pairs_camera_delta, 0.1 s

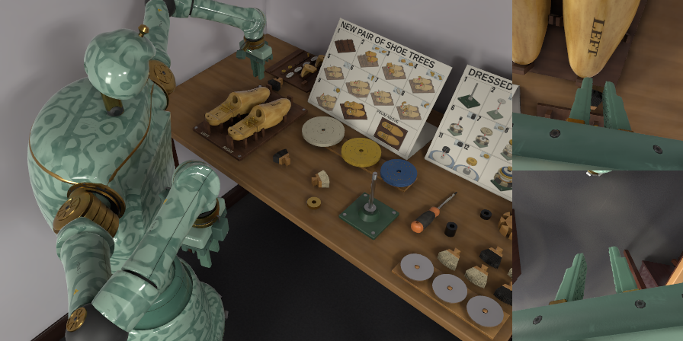R -95 170 1061, 6 71 70, 34 -68 65, 30. L 8 -333 1794, 10 68 72, -70 -47 54, 15. Base. Camera 1982, -6 -71 -71

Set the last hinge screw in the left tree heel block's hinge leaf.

R: position x=+0 y=+0 z=+0 | L: position x=+36 y=-19 z=+42 rotation rx=+1.5 ry=+0.9 rz=-1.0 | base forward=+0 left=+0 turn_left=+0.0
